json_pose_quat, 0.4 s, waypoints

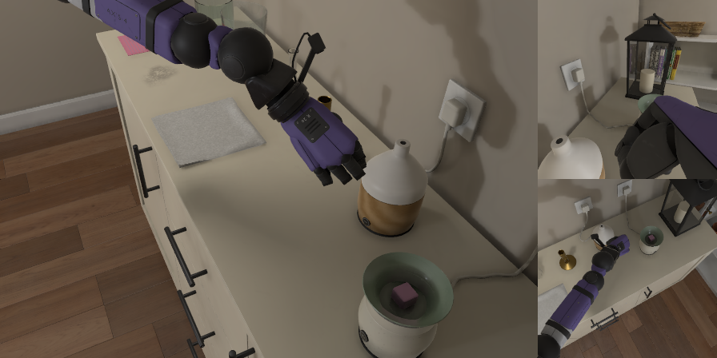R 358 -464 183, 59 0 -80, 0 -100 0, 0, tips 28 49 84, 17 52 120, 6 39 92, -10 35 87, -23 35 79. Camera -24 -915 670, 33 66 -67, 89 -45 1
{"arm": {"position": [0.358, -0.464, 0.183], "rotation": [0.000, -0.950, 0.002, -0.313], "gripper": 0.000, "thumb": [0.028, 0.049, 0.084], "index": [0.017, 0.052, 0.120], "middle": [0.006, 0.039, 0.092], "ring": [-0.010, 0.035, 0.087], "little": [-0.023, 0.035, 0.079]}}

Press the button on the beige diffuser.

{"arm": {"position": [0.358, -0.464, 0.176], "thumb": [0.022, 0.045, 0.080], "index": [0.017, 0.051, 0.119], "middle": [0.007, 0.037, 0.087], "ring": [-0.009, 0.031, 0.078], "little": [-0.019, 0.032, 0.071]}}
